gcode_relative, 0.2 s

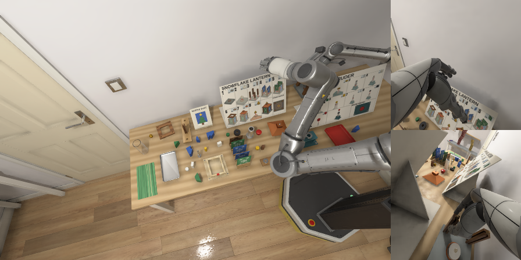R 626 -150 894, -20 7 -98, 28 96 1, 17, tips 15 27 134, 16 74 135, 7 47 80, -11 43 71. L 607 225 1258, 45 -52 -72, -82 -55 -11, 104, tips 9 10 133, 25 -112 135, 6 -113 135, -11 -113 131. Base. Camera 164 781 1853, 50 -12 -86, -46 -88 -15

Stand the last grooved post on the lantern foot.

T1 G91 G1 X1.3 Y0.2 Z16.9
